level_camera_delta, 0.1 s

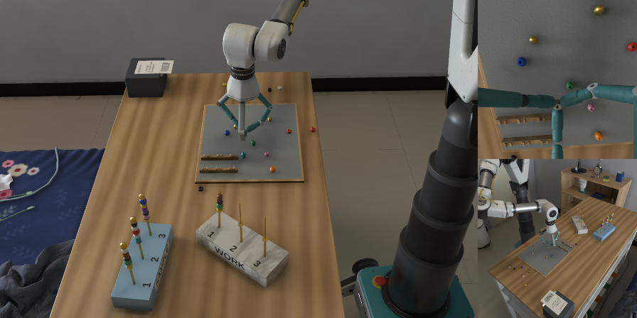R -15 889 1090, 0 100 0, 81 0 -59, 8, tips 0 -10 167, 10 5 167, -9 6 167. Base. Camera 1729, -2 66 75, 100 4 0

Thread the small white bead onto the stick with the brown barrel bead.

R490475439500490499492t500501499i498499499m502499499 B500500500
